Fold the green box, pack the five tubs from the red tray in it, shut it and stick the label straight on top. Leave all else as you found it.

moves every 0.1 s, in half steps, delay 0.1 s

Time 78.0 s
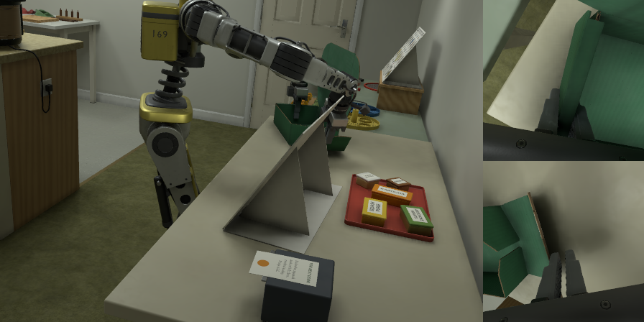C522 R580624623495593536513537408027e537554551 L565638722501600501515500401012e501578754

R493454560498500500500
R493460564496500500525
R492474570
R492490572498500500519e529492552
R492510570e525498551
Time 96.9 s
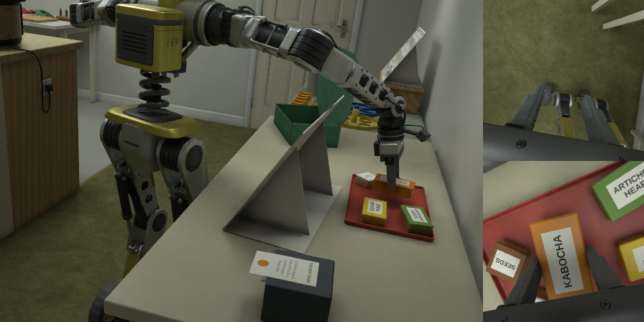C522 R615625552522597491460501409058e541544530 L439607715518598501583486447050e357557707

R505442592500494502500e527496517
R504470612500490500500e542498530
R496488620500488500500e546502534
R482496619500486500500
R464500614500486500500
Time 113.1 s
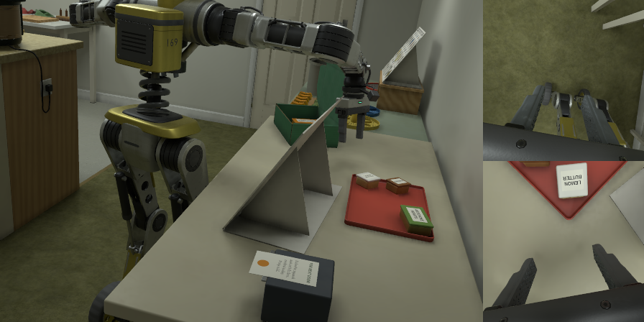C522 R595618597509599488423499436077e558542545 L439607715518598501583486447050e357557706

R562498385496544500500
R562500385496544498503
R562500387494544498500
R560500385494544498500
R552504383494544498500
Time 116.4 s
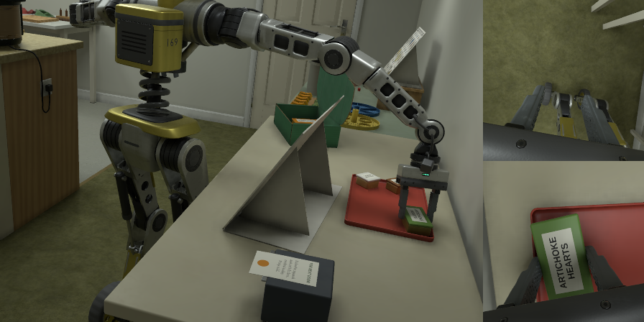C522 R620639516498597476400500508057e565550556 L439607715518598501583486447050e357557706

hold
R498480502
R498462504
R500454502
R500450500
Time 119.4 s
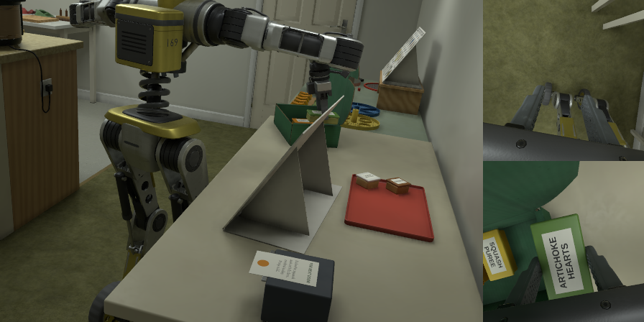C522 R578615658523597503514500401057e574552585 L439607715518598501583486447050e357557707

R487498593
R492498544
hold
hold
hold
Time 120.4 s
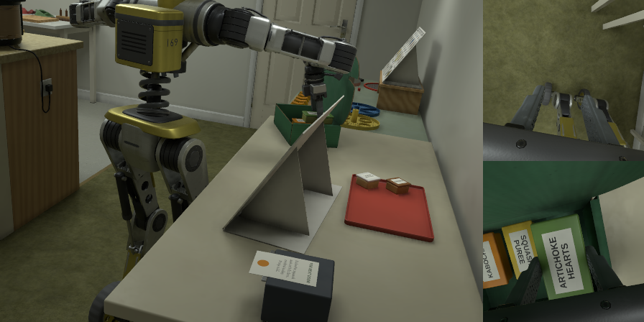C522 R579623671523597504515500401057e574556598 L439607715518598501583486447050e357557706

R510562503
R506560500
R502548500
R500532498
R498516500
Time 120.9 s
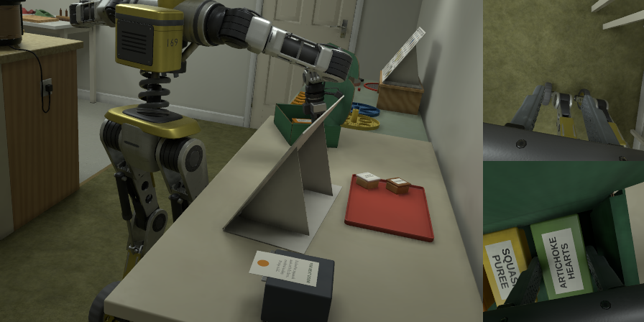C522 R581638671523597504515500401057e572563600 L439607715518598501583486447050e357557707

R500504500500500498510
R500502500500500500507
hold
R500500500
hold
hold
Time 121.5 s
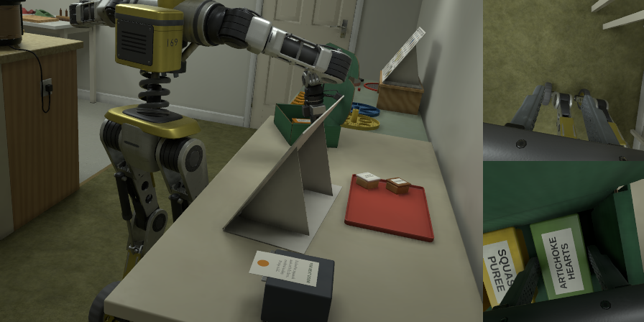C522 R581640671524597504515500401064e572564601 L439607715518598501583486447050e357557707

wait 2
R490446497e508472492
R480396493500496500500
R479384479498480504500
R482402459494464506500
R490434431492452508500
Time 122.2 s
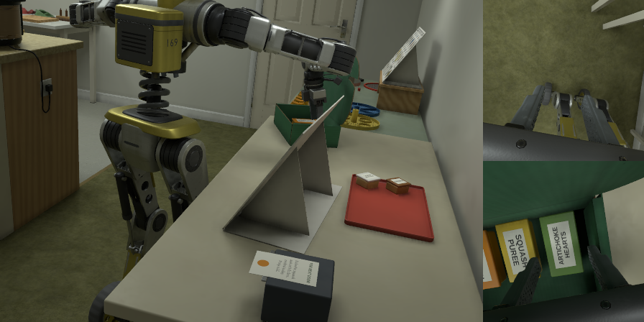C522 R578622669523597505522500402064e574556596 L439607715518598501583486447050e357557707

R495464410494446508503
R497488398496442508500
R502500394496442506503
R509506396496444506500
R519506399498444506500
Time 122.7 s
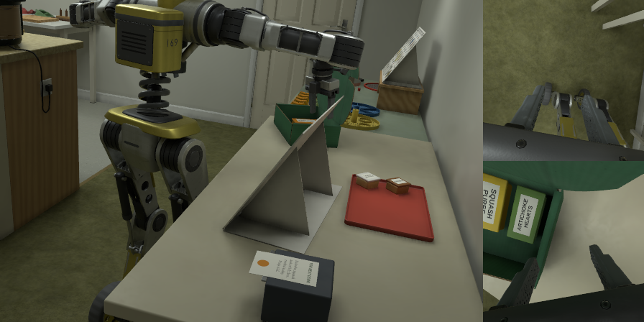C522 R577613645514599509567498426069e571548568 L439607715518598501583486447050e357557707

R531504403498442506500
R543502408500442504503
R557502413502442504500
R564500417502442504500
R568500421504442502500e481494477
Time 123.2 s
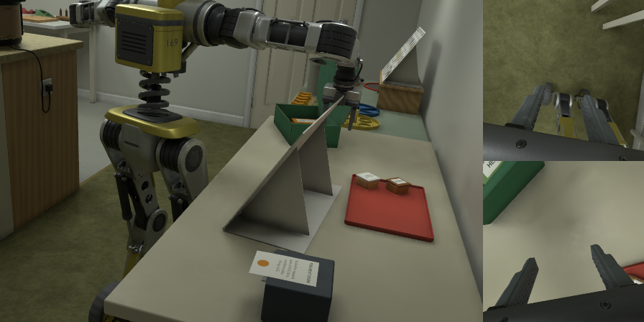C522 R588614619503599514596501471072e559540547 L439607715518598501583486447050e357557706

R566502421504442500500e487504483
R560506419506442500500
R553514415508442500500
R535526410508442498500
R515536407508446498500
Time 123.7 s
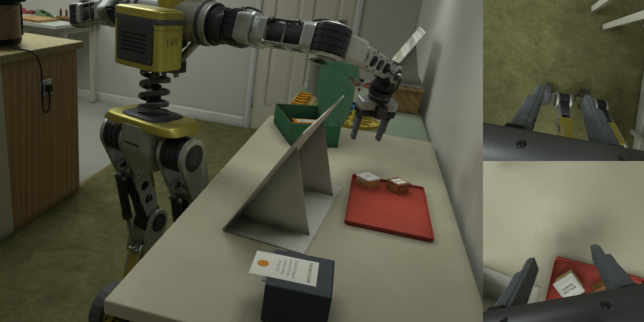C522 R605616596492598518597503525072e556540543 L439607715518598501583486447050e357557706

R497548402506458498500
R487554405504472498500
R489536441
R497512480500496500500
R500500500500498500500
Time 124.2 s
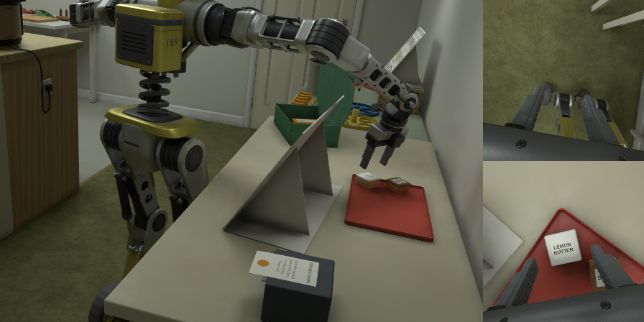C522 R605627573487597520583500555072e553540540 L439607715518598501583486447050e357557706

hold
hold
hold
R498524504
R494548508
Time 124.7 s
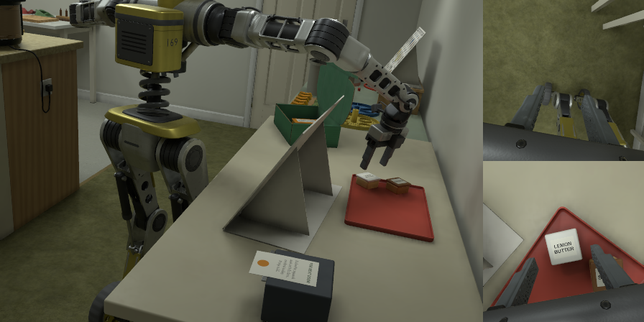C522 R606628573487597520583500556072e553540540 L439607715518598501583486447050e357557706

R493556510
R494550508
R496530504
hold
hold
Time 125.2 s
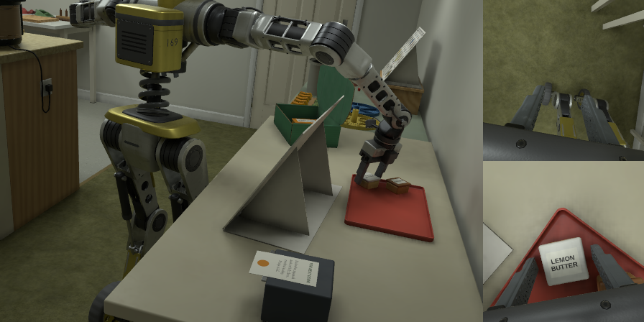C522 R604639575486597520583500556072e557542544 L439607715518598501583486447050e357557706

R500498502500500500472
hold
R500500500
hold
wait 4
R500450504
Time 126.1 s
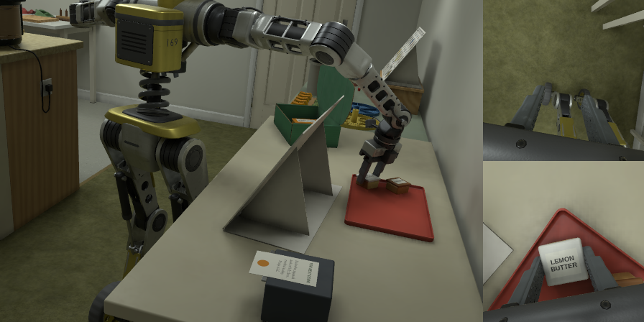C522 R604639575487597520583500556051e557542544 L439607715518598501583486447050e357557706

R497400512500502500500
R492390532498510500500
R485408559496522502500
R479440587492538502500e494494496
R474470605490550501500e511502511
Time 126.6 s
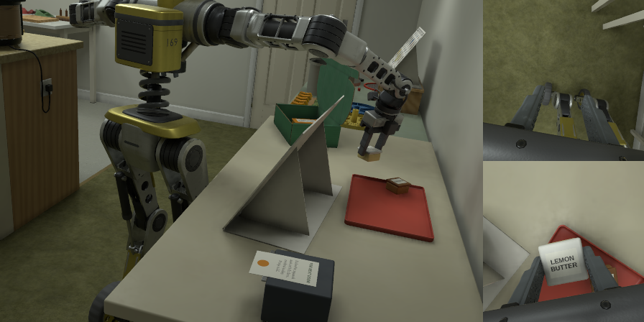C522 R602618582488597520587501548051e551537538 L439607715518598501583486447050e357557707

R466488612492556500500e523506521
R458498610494558500500e527510525
R450500606494558500500
R443500601496556498500
R437502599496556498500
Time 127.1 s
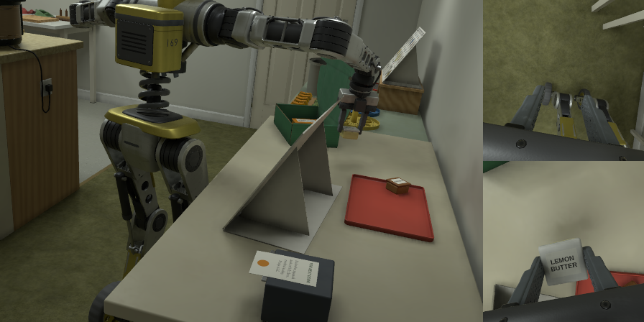C522 R592614612498599515600502499051e557539544 L439607715518598501583486447050e357557707

R439500599498558498500
R445500601498558498500
R452502606500558498500
R462502610502558496500
R468500612502558496500e538530622
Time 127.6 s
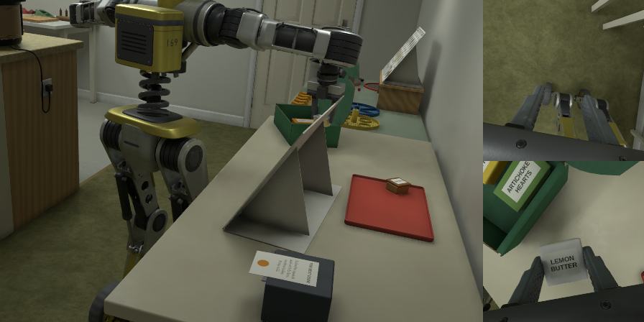C522 R575614639508599511585499448051e569547562 L439607715518598501583486447050e357557707

R470500615502556494500e527526628
R472500613504556494500
R470502613506558494500
R472502613506556492500
R472500615506550492500
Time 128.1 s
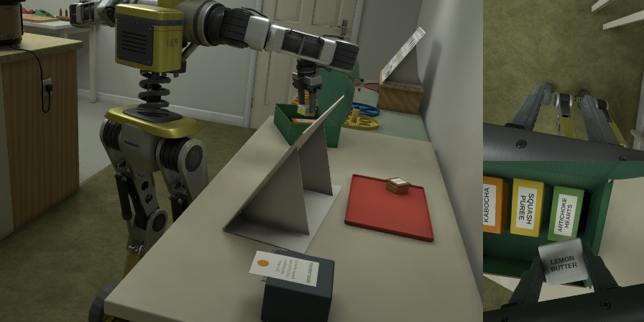C522 R566615674519598506540498409051e573557605 L439607715518598501583486447050e357557707

R470500615506542494500
R470500615504524496500
R472500607502508498500
R483500565e469494558
R495500522
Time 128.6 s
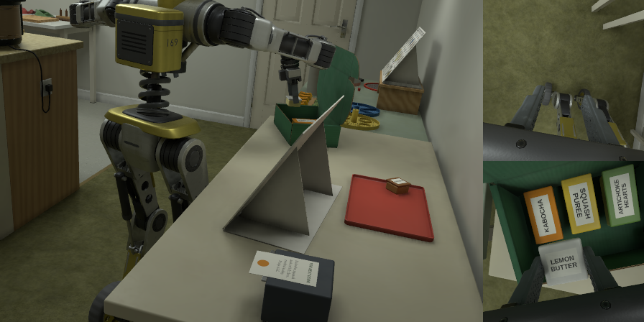C522 R557615704524597503515499401051e561559633 L439607715518598501584486447050e357557707

R502500500
hold
hold
hold
R494526498
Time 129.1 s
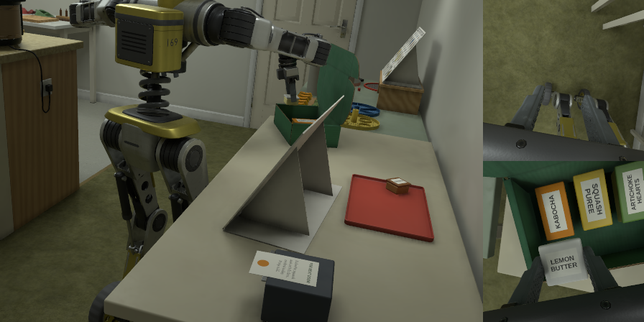C522 R557615705524597504516500401051e562559632 L439607715518598501583486447050e357557707

R488554497
R488566497
R488562499
R492562500
R498562500
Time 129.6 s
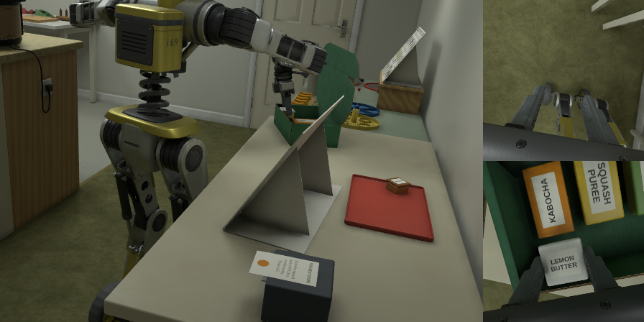C522 R554632704524597504516500401051e559567633 L439607715518598501583486447050e357557706

R500550500
R500532500e494508502
R500514498
R500504500500502500510
R500502500500502500508
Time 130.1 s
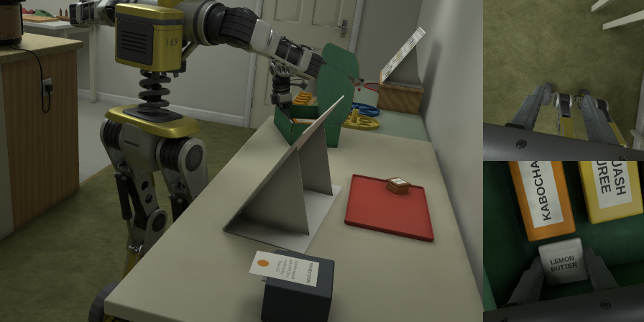C522 R554639704524597504515500401059e557570633 L439607715518598501583486447050e357557706

hold
hold
hold
hold
R500444498
R502388492
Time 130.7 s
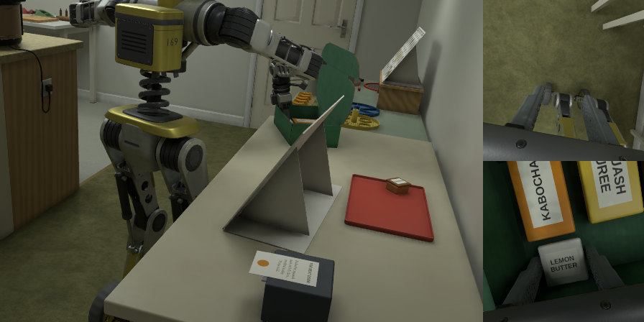C522 R554635704524597504515500401059e558568633 L439607715518598501583486447050e357557706

R514376471500498500500e540444470
R525396443498496500500e547448444
R541434412498494500500e551464411
R550472388500492500503
R552494379500490502500
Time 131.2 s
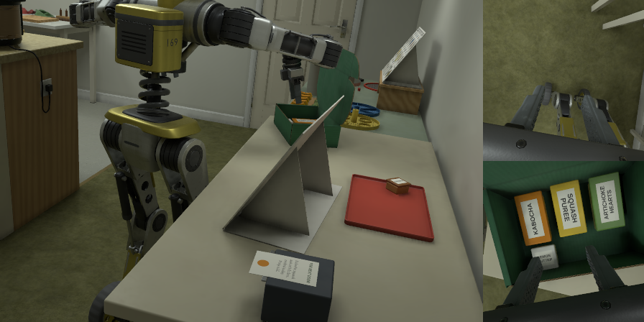C522 R563612686524597506520501402062e571557614 L439607715518598501583486447050e357557706

R553502377498490502503
R553504377498490500500
R553504377498490500503
R552504379498490502500
R552504379500490502504
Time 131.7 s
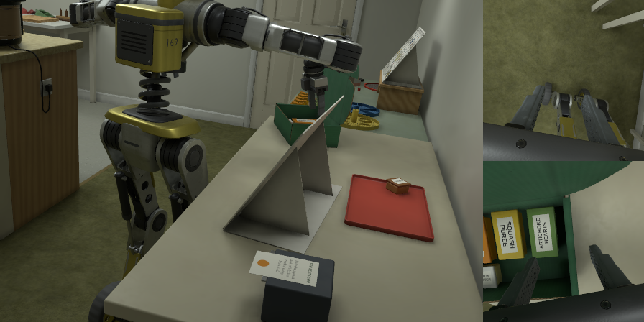C522 R576613655523597507529500404068e574553584 L439607715518598501583486447050e357557706

R554504381500490500500
R556504381498490500500
R560506383498490500500
R568508387500492500500
R574508392500492500500e457478440
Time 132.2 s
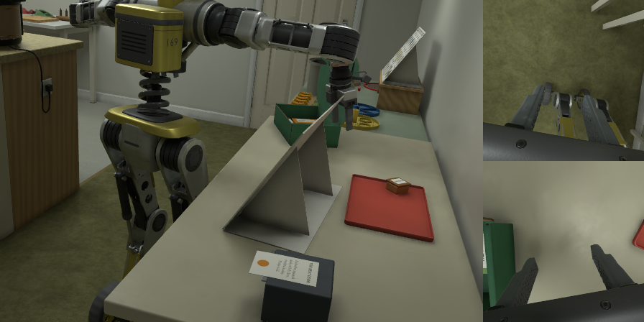C522 R595615620522597509538500408072e561540549 L439607715518598501583486447050e357557706

R578510396500490500503e464484458
R580512396500488500500e474488471
R578514394498490500500
R568522391500492498500
R554532387500492498500
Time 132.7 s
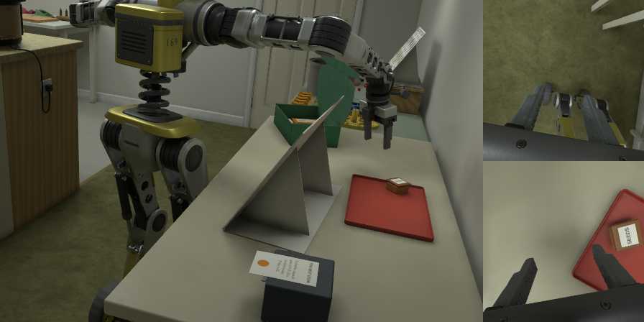C522 R616619591521597512546501411075e554537541 L439607715518598501583486447050e357557706

R540540382
R528546391
R514530433498498498500
R503508478
hold
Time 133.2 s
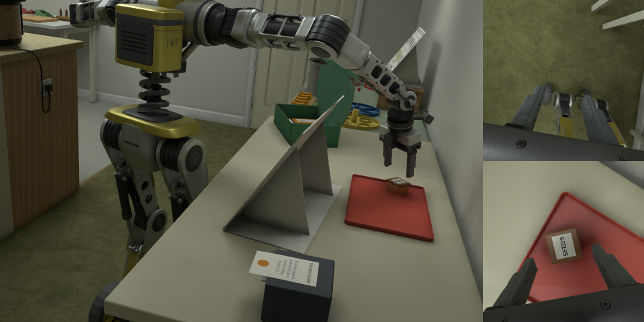C522 R623627569521597512549500413075e553538540 L439607715518598501583486447050e357557706

hold
hold
hold
R506524504
R510548505
R512556507
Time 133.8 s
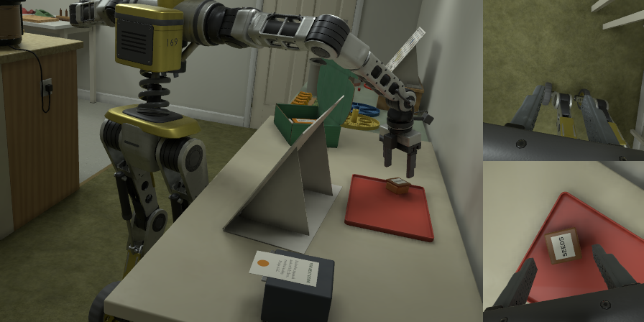C522 R624631569522597512549500413075e556539543 L439607715518598501583486447050e357557706

R512550507
R506530504
R502510500
hold
R500500500500500500469
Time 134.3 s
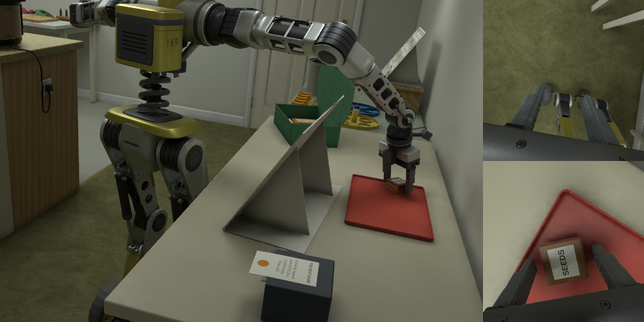C522 R626639570522597512549500413075e559542547 L439607715518598501583486447050e357557706

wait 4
R500498500500500500492
hold
hold
R500500500
hold
hold
R500450502
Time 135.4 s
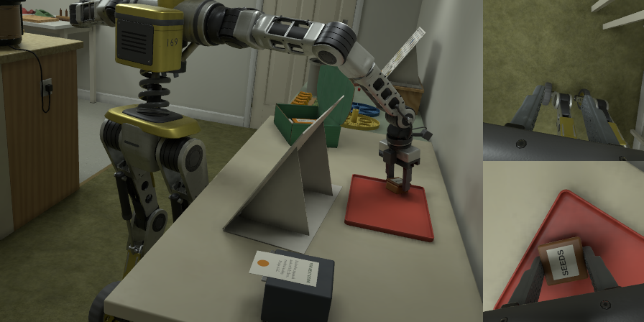C522 R626639570522597512549500413051e559542547 L439607715518598501583486447050e357557706

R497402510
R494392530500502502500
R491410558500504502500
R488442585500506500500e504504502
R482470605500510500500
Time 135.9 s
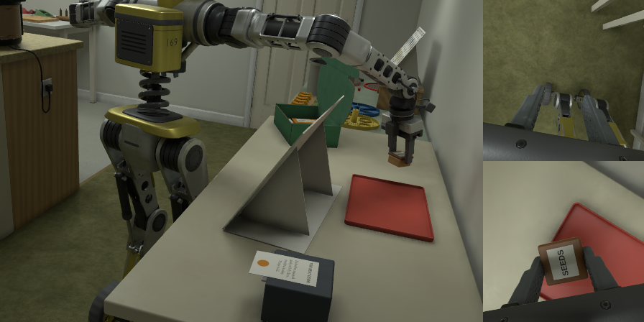C522 R624617579521597511547500412051e554538541 L439607715518598501583486447050e357557707

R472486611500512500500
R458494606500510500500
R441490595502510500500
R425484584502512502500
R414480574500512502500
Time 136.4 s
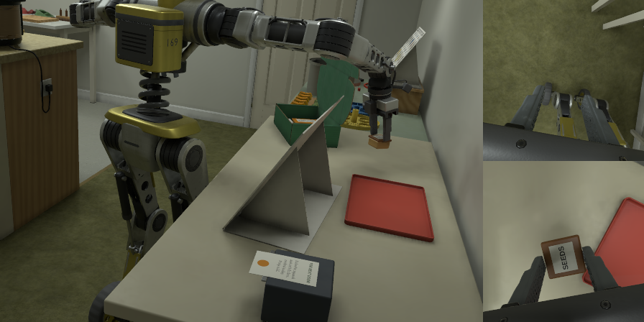C522 R612613607522597509538500407043e559540547 L439607715518598501583486447050e357557707

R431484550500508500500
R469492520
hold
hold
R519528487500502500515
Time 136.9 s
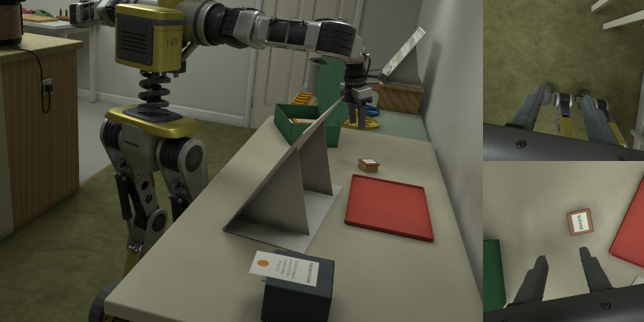C522 R600610616523597508533500406043e560540547 L439607715518598501583486447050e357557707

R535554474500502500528
R540566470500502500500
R537566474500502500503
R533570484
R524572493
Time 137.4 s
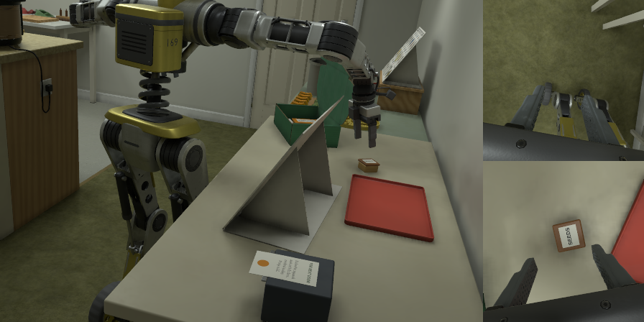C522 R610625610523597507531500405074e563542551 L439607715518598501583486447050e357557706

R516556499
R510538501
R506530502
R506528502
R504516500
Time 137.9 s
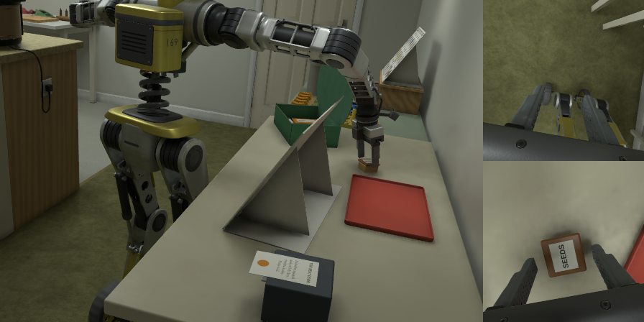C522 R613638610523597507531500405074e565546556 L439607715518598501583486447050e357557706

hold
R500500500
R500500500500502500470
hold
hold
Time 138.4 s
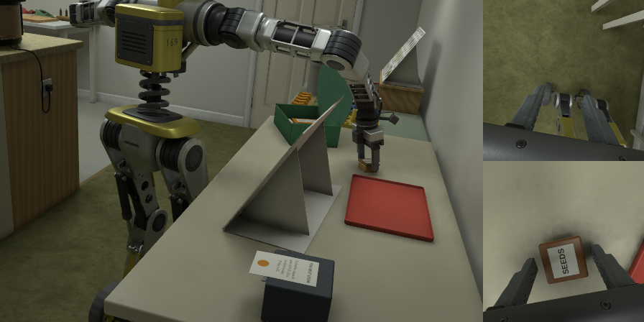C522 R614640610523597507531500405051e566547557 L439607715518598501583486447050e357557706

hold
hold
R500500502500498500492
hold
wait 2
R492452500
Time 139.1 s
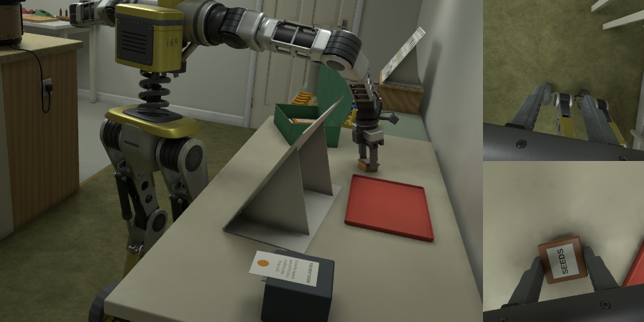C522 R614640610523597507531500405051e566547557 L439607715518598501583486447050e357557707

R482406503500502500500
R466396508500504500500
R447410519500504500500
R428440534500506500500
R413468548500508502500
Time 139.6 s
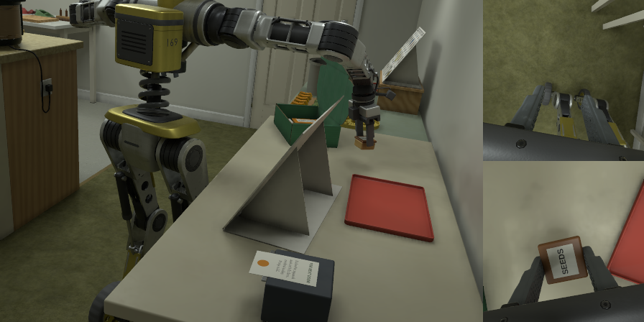C522 R604618613524597507529500404051e561540549 L439607715518598501583486447050e357557707

R413484564500506502500
R420494576500506500500
R429500584500508500500
R439500593500506500500
R447500597500506500500e541534592
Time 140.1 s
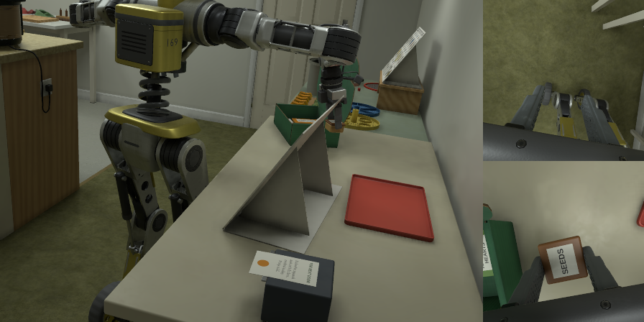C522 R582615633524597505522500402051e568548562 L439607715518598501583486447050e357557707

R451500600502506500500e533534600
R453498600502506500500e525532605
R449502597500506502500
R453500600500504500500
R455500594
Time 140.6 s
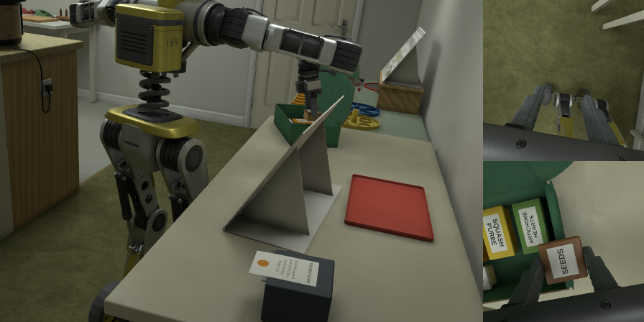C522 R568615660523597504516500401051e574556592 L439607715518598501583486447050e357557707

R471500557
R491498518
hold
hold
R494528500
